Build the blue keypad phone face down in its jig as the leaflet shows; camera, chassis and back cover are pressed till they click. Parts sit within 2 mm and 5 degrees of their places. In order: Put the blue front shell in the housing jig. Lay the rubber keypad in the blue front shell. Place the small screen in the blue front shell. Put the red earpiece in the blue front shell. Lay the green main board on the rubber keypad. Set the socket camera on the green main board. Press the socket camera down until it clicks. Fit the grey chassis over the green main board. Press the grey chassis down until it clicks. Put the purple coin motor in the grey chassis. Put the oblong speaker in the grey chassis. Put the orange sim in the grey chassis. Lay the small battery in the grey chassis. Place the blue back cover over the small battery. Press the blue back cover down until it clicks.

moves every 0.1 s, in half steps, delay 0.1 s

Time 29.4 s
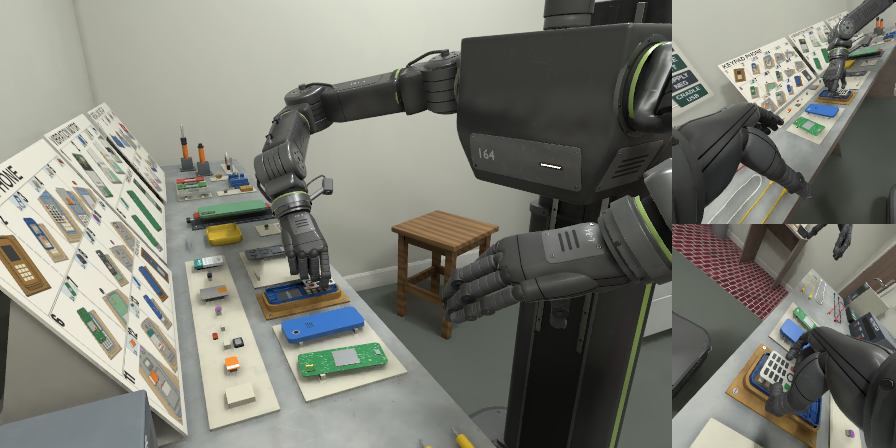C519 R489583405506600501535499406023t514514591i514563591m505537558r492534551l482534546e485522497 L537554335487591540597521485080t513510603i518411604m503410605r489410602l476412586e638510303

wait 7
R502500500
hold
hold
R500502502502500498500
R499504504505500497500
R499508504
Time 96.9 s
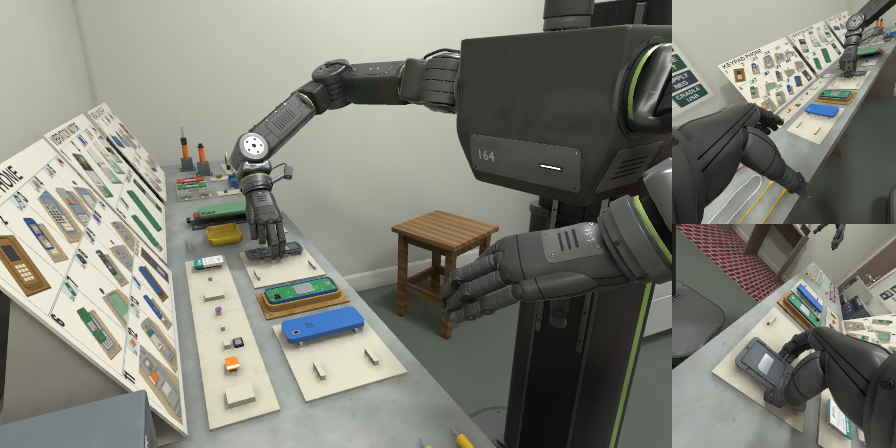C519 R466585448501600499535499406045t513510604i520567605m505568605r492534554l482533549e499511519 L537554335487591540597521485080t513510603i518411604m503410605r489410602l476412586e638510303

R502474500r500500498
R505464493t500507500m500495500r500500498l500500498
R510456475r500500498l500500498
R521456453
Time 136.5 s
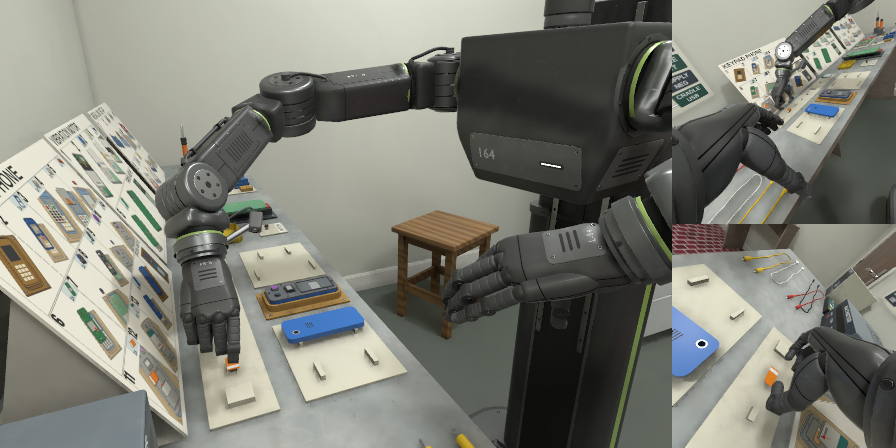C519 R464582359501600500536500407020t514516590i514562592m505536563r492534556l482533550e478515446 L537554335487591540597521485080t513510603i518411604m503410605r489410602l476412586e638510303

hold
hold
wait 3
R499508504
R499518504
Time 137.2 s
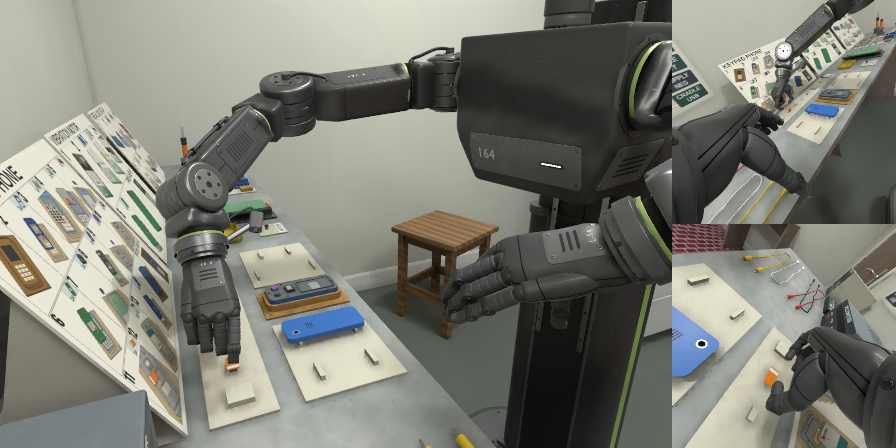C519 R464581359500600500536500407020t514516590i514562592m505536563r492534556l482533550e478515446 L537554335487591540597521485080t513510603i518411604m503410605r489410602l476412586e638510303

R501526504
R502528502
R502522502
R502514502
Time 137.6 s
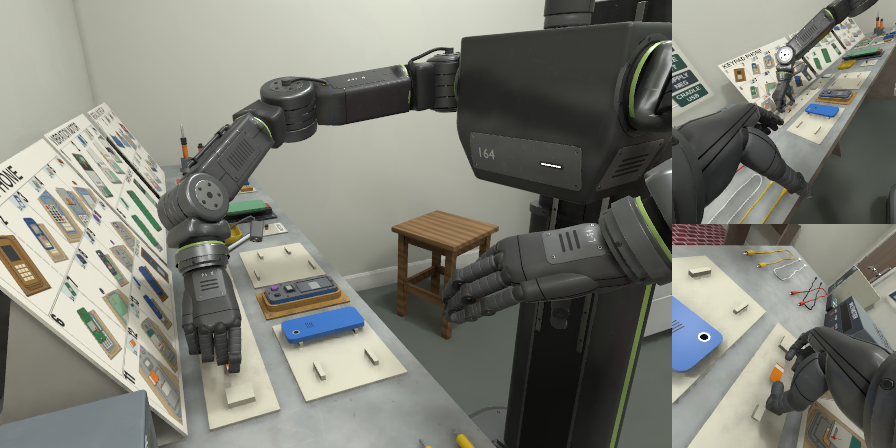C519 R463585360500600500536500407020t514516590i514562592m505536563r492534556l482533550e479517446 L537554335487591540597521485080t513510603i518411604m503410605r489410602l476412586e638510303

R502508502
R502506502
hold
hold
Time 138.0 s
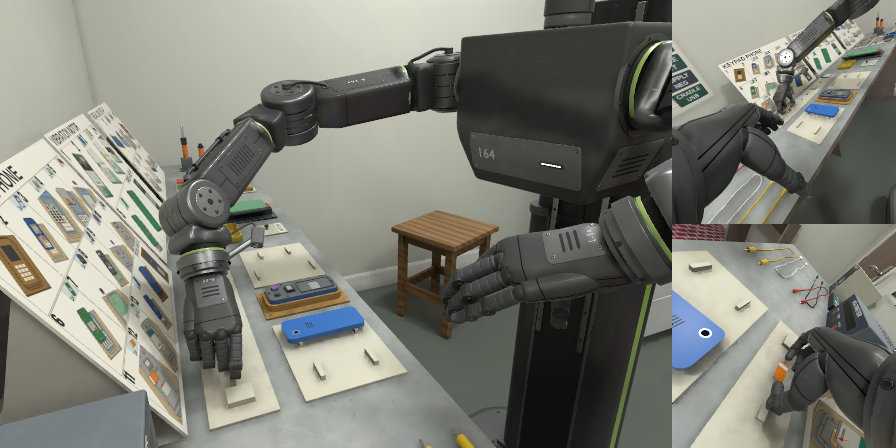C519 R464587360500600500536500407020t514516590i514562592m505536563r492534556l482533550e479519445 L537554335487591540597521485080t513510603i518411604m503410605r489410602l476412586e638510303

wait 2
Rt500505500i500495500
hold
Ri500495500
Ri501495500
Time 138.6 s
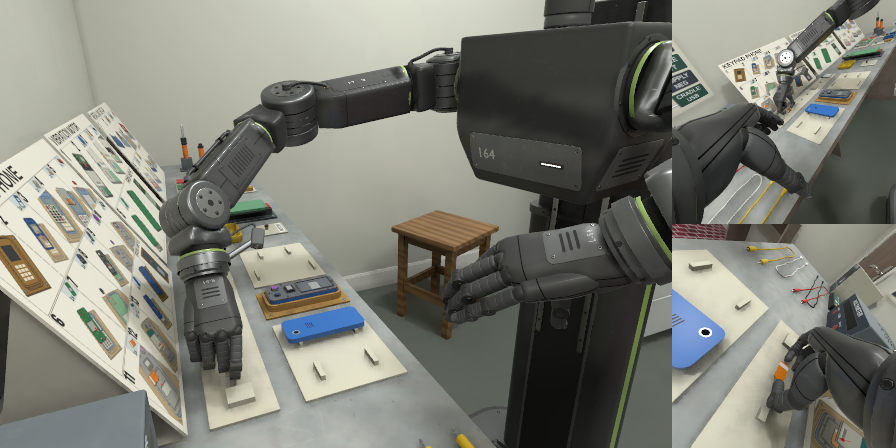C519 R464587360500600500536500407016t514519590i514559592m505536563r492534556l482533550e479519445 L537554335487591540597521485080t513510603i518411604m503410605r489410602l476412586e638510303

Rt501502500i501495500
Ri501495500
Rt500499500i500499500
Ri500500499m500500499r500500499
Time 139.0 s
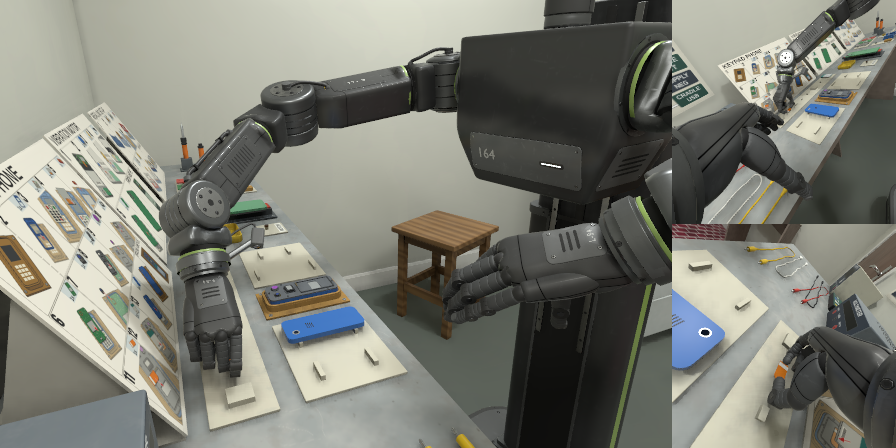C519 R464587360500600500536500407011t514521591i515554592m505536563r492534556l482533550e479519445 L537554335487591540597521485080t513510603i518411604m503410605r489410602l476412586e638510303

R502498502m500500498r500500498l500500499
R502492502t500502500i500498500
R502484502i500498500
R499474504m500500499
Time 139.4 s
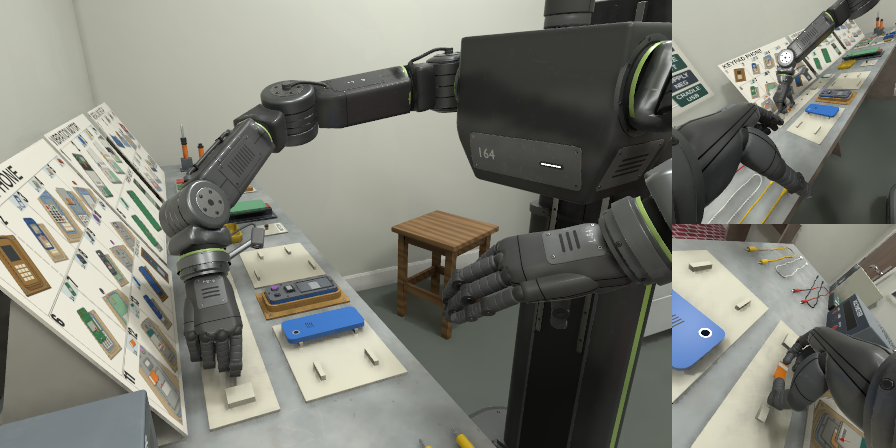C519 R464587360500600500536500407012t514521590i515554591m505536561r492534554l482533549e479519445 L537554335487591540597521485080t513510603i518411604m503410605r489410602l476412586e638510303

R504464511
R512456524
R523458545e487456550
R533468565t500500499
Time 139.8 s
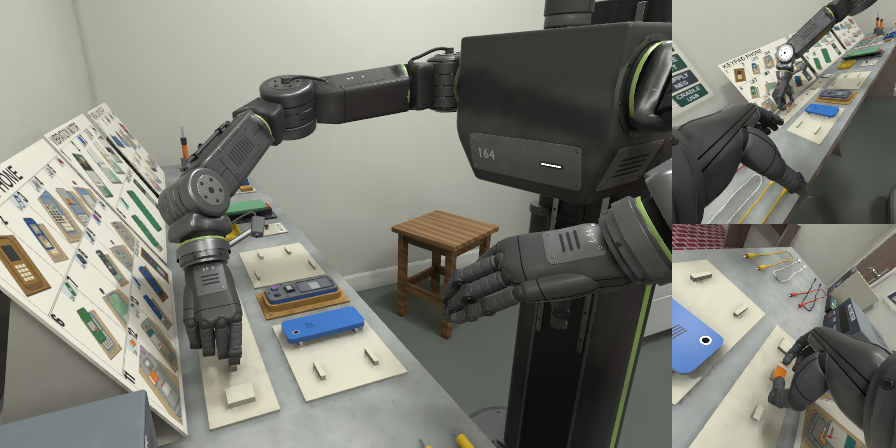C519 R464583361500600500536500407010t514522591i515554592m505536560r492534554l482533549e478516448 L537554335487591540597521485080t513510603i518411604m503410605r489410602l476412586e638510303

R542482583
R550492594
R553496601
R554498605500498498500e504476602
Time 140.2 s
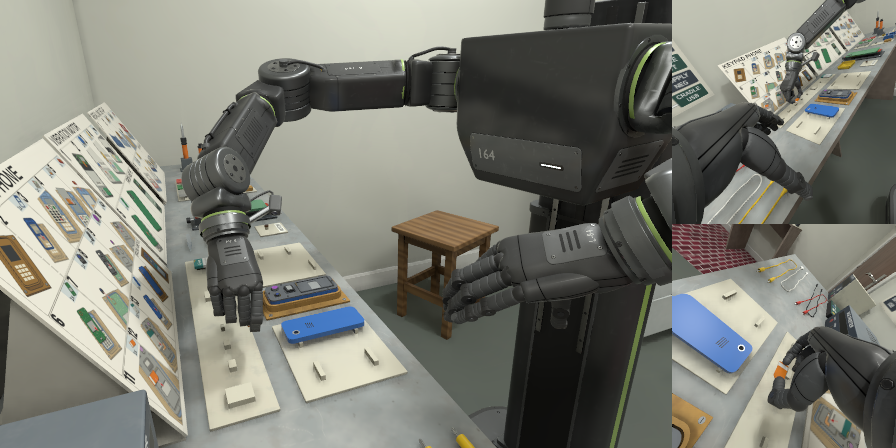C519 R470579372499600500535500406011t514522590i515553592m505536560r492534554l482533549e476509460 L537554335487591540597521485080t513510603i518411604m503410605r489410602l476412586e638510303

R556498608e509478599
R556498606t500501500i500499500r499500499e513482596
R555504601t500502500i500498500m500500502r500500502l500500501e518486595
R550512594t500505500i500495500e520494583
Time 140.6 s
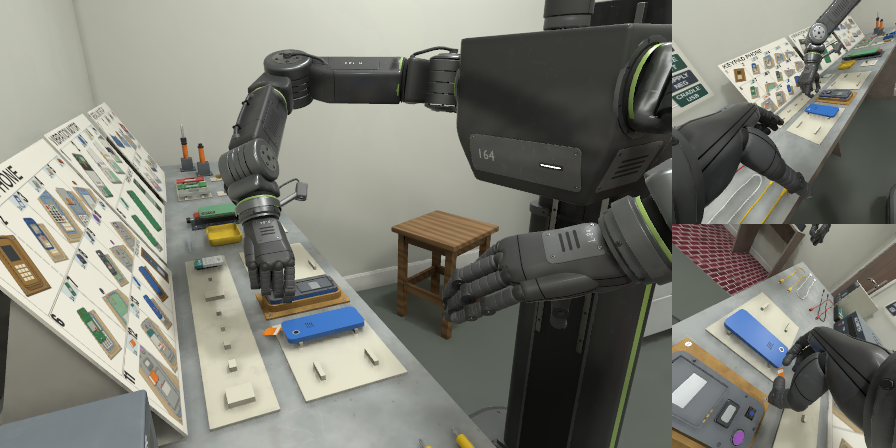C519 R478578388499600500536500407010t514522590i515552591m505536560r492534554l482533549e477505476 L537554335487591540597521485080t513510603i518411604m503410605r489410602l476412586e638510303

R542518581r500500502
R535520565t500504500i500495500
R526516549t500503500i500495500
R517510531t500503500
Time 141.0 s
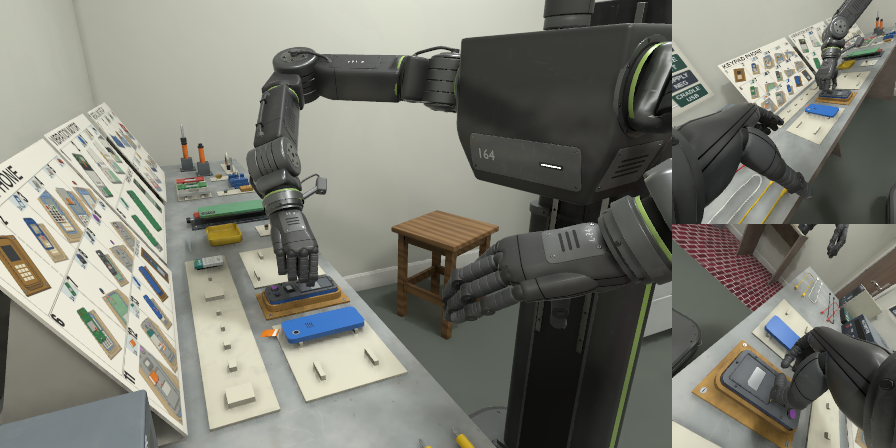C519 R485581401500600500536500407003t514527590i515547592m505536562r492534556l482533550e480505489 L537554335487591540597521485080t513510603i518411604m503410605r489410602l476412586e638510303

Rt500503500i500496499
Rt500504500
Rt500504500i500498500
Rt500504500
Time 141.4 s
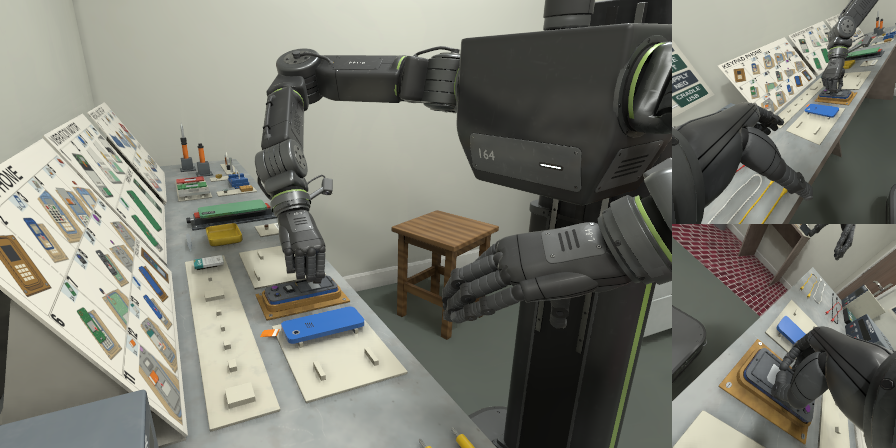C519 R487582405500600500536500407000t514530590i516543591m505536562r492534556l482533550e481505492 L537554335487591540597521485080t513510603i518411604m503410605r489410602l476412586e638510303

R502494500t500504500
R502486500t500505500
R502478500t500501499i500498499r500500499
R500472500t501501499m500500499l501500499
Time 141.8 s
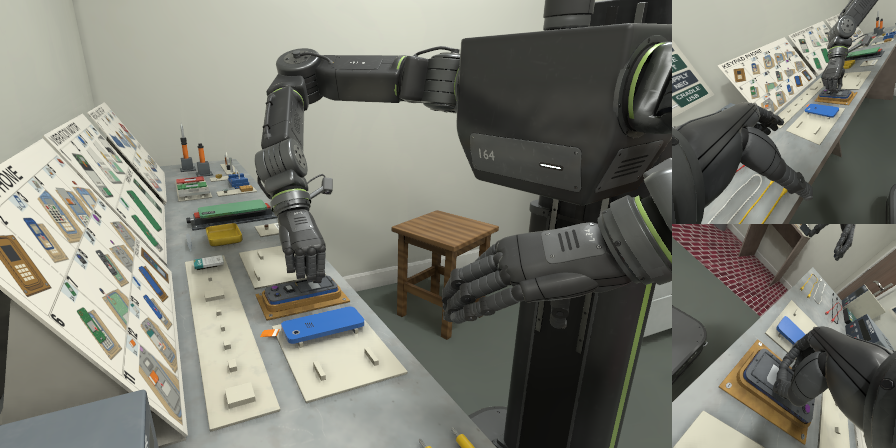C519 R487581405500600500536500407000t514534591i516543592m505536562r492534556l482533550e481505492 L537554335487591540597521485080t513510603i518411604m503410605r489410602l476412586e638510303

R494474491494506499500r500500498
R484478475489514496500
R472486452479524492500m500500499l500500499
R463492434472532489500
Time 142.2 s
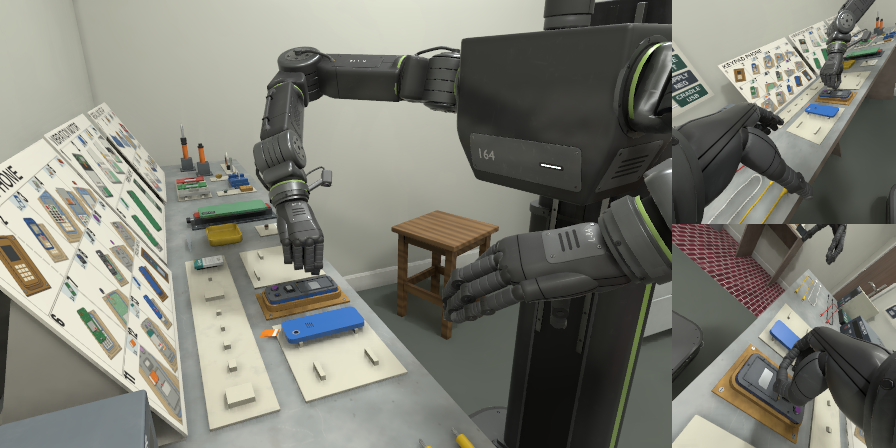C519 R486577403501600498534498406000t515533591i516543592m505536561r492534554l482533549e482504493 L537554335487591540597521485080t513510603i518411604m503410605r489410602l476412586e638510303

R458500426466538486500
R457506423466540486500e488530467
R462510430468536488500e488526465
R467510443473530491500
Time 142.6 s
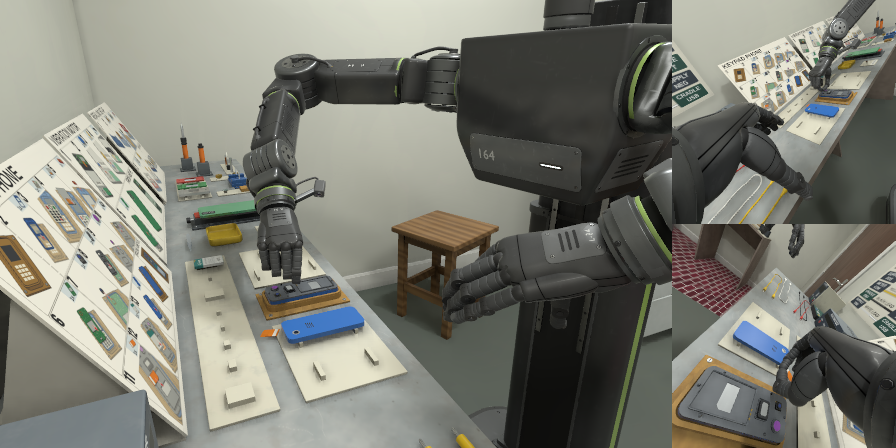C519 R480577392506598482515481403000t515533591i516543592m505536560r492534554l482533548e480508489 L537554335487591540597521485080t513510603i518411604m503410605r489410602l476412586e638510303

R479508460481522495500
R486506475487514496500
R494504487
R497502495496504499500
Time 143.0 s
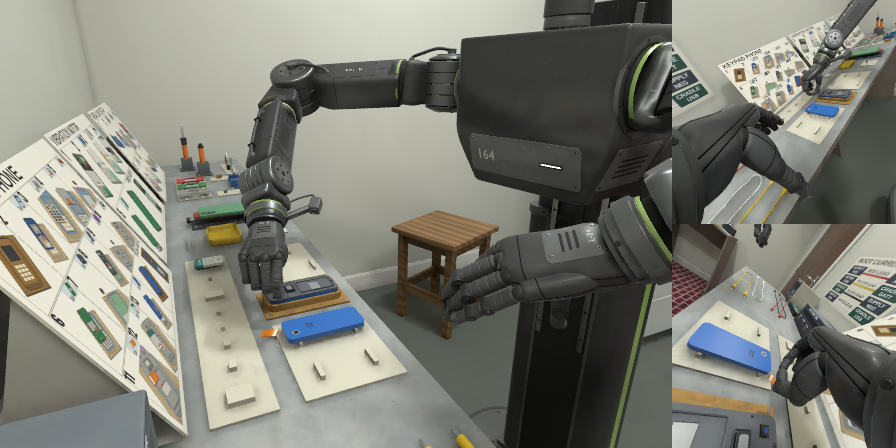C519 R476578383507595469501469405000t515533591i516543592m505536560r492534554l482533548e479511485 L537554335487591540597521485080t513510603i518411604m503410605r489410602l476412586e638510303

hold
R500498500
hold
hold
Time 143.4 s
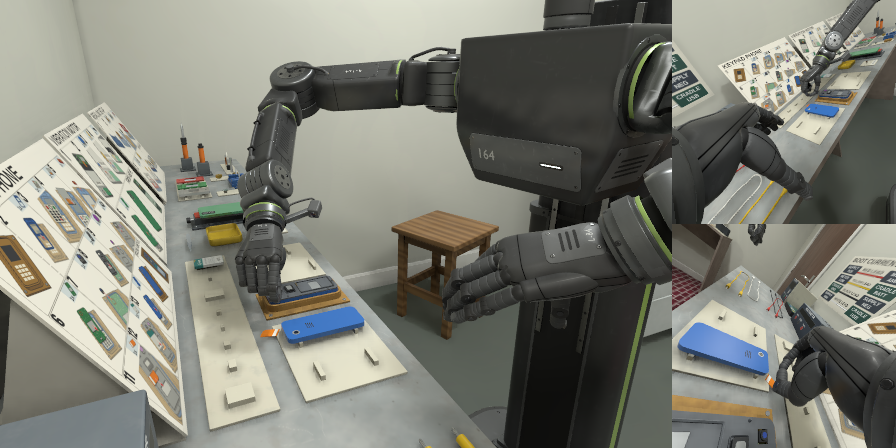C519 R475579383507594468499468405000t515533591i516543592m505536560r492534554l482533548e479512484 L537554335487591540597521485080t513510603i518411604m503410605r489410602l476412586e638510303

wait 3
Rt501502499i501500500
Rt514508500i498511506m499500510r500500502
Rt530519496i499543509m498515535r499501520l501498507
Rt536531487i503566496m498556543r496527545l496511531
Rt525538478i506559486m498585520r493572536l488543538
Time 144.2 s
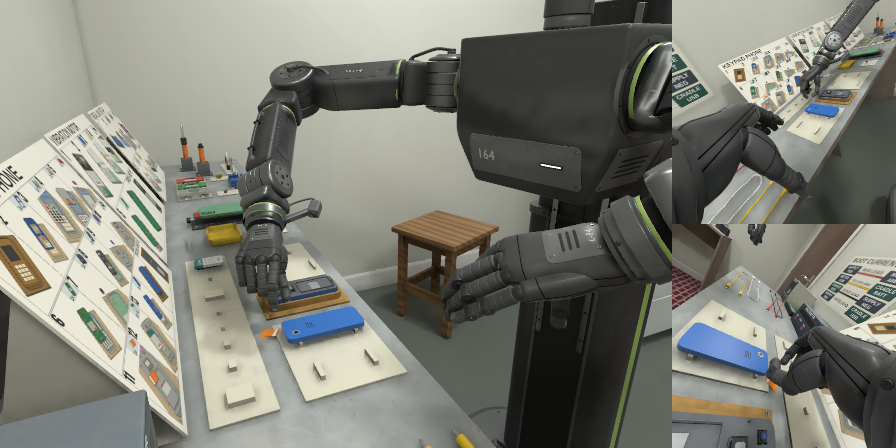C519 R475579383507594468499468405000t536544591i514569602m504540584r491532566l483531552e479512484 L537554335487591540597521485080t513510603i518411604m503410605r489410602l476412586e638510303

Rt504539473i507533484m500577491r494585507l484566519
Rt495526481r497562484l486560494
Rt490513490i502502499m501513489l493529487
Rt495499502i497486512m500490507r500503498
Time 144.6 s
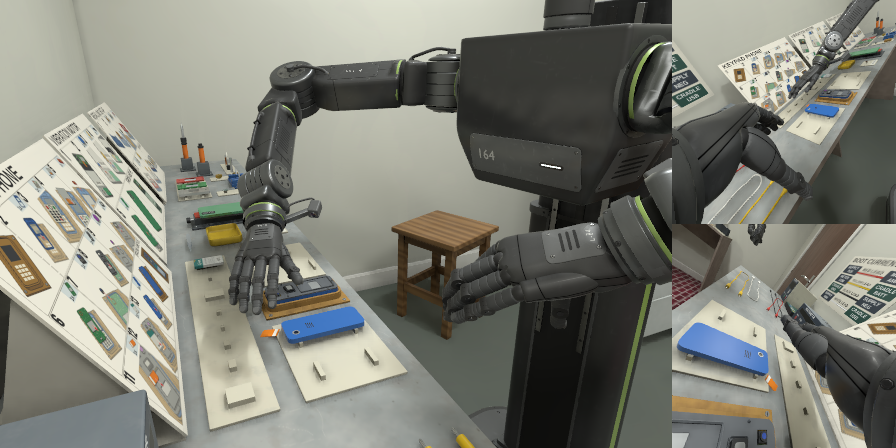C519 R475579383507594468499468405022t551585563i521615586m503626589r485618586l466597578e479512484 L537554335487591540597521485080t513510603i518411604m503410605r489410602l476412586e638510303

Rt496485509i492461521m499451518r501472516l500488507
Rt490472511i493437518m500419496r504430509l508455509
Rt480463505i497441507m502427467r506420475l515437487
Rt475464497i500464499m504459461r505445456l514449470
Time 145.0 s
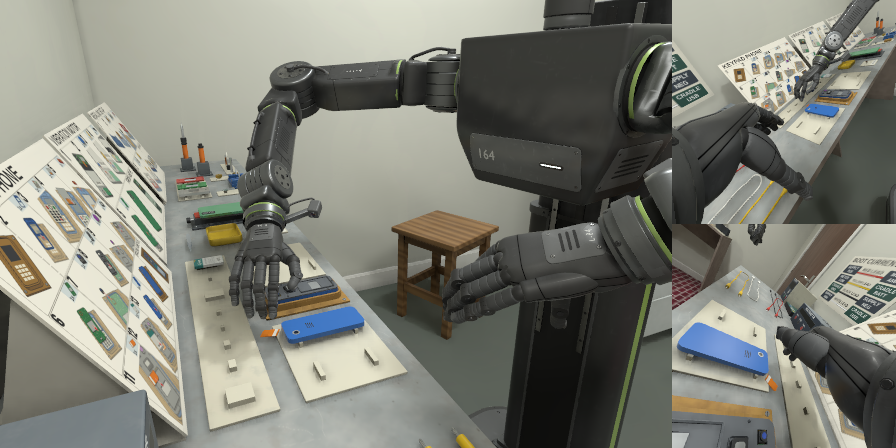C519 R475579383507594468499468405000t540568573i513568608m501559599r488570600l470569587e479512484 L537554335487591540597521485080t513510603i518411604m503410605r489410602l476412586e638510303

Rt482475495r503481463l510478466
Rt490489497
Rt497497499m500500495r500500496
R502502502t498498499i500496499l500500498
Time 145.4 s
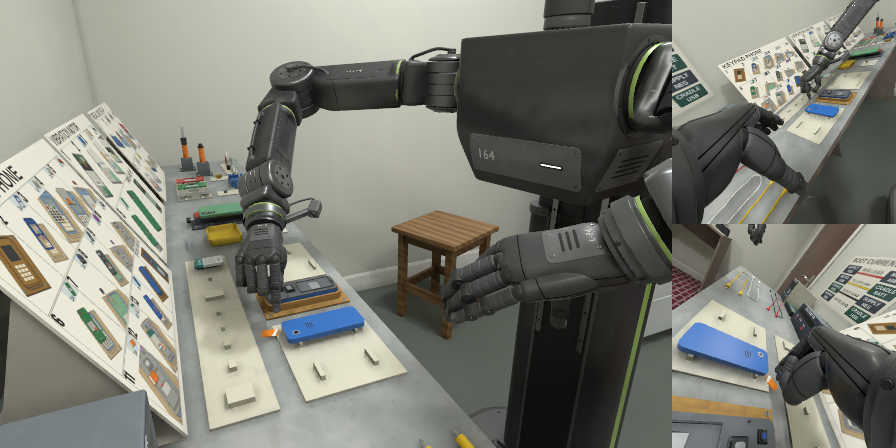C519 R475579383507594468499468405000t519539569i514544606m505536566r492533556l481532552e479512484 L537554335487591540597521485080t513510603i518411604m503410605r489410602l476412586e638510303

R502508502
R502514502
R502518502
R504518503
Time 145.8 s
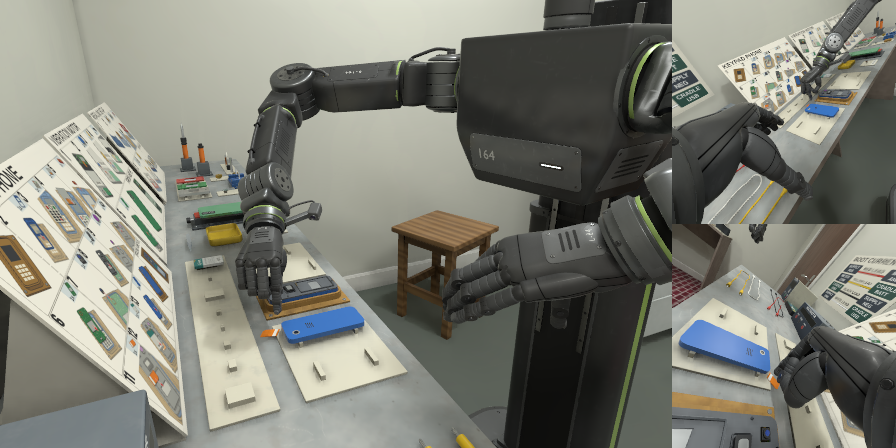C519 R475580383507594468499468405000t518537568i514541605m505537562r491534556l481532550e479512484 L537554335487591540597521485080t513510603i518411604m503410605r489410602l476412586e638510303

R504516503
R502510502
hold
hold
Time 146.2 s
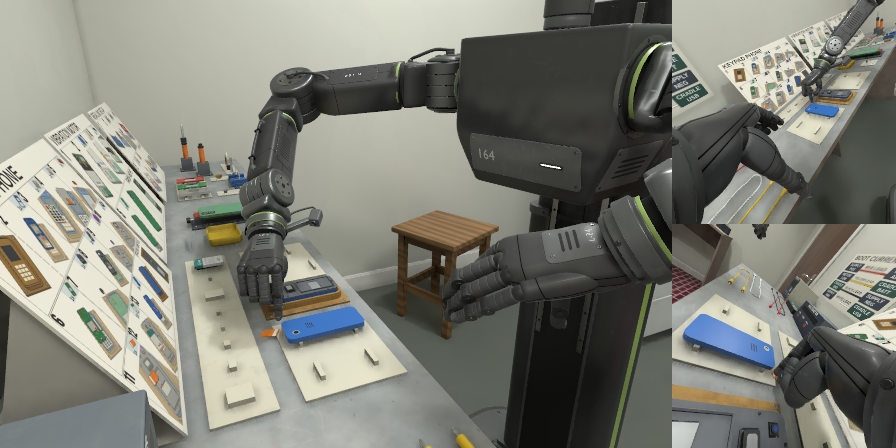C519 R475583383507594468499468405000t518537568i514540605m505537562r491534556l481532550e479515484 L537554335487591540597521485080t513510603i518411604m503410605r489410602l476412586e638510303

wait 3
R502506500
R502512500
R502516500
R502514500
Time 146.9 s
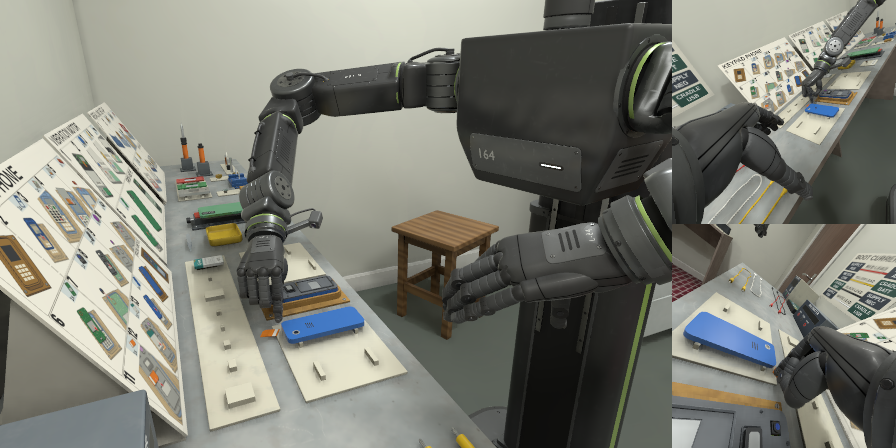C519 R475584383507594468499468405000t518537568i514540605m505537562r491534556l481532550e479516484 L537554335487591540597521485080t513510603i518411604m503410605r489410602l476412586e638510303

hold
R502506500
R500502498
R499500494
